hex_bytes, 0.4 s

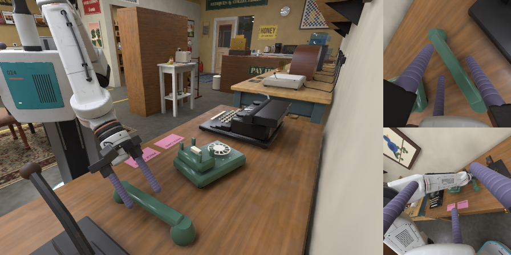R -488 -44 496, 95 20 -24, -25 1 -97, 116. L -104 330 354, 54 76 -36, -80 33 -50, 76. Camera 405, 0 41 91, 100 -1 0

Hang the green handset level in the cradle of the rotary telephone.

7FD80B7FC8008008000007A781A91D800800800584
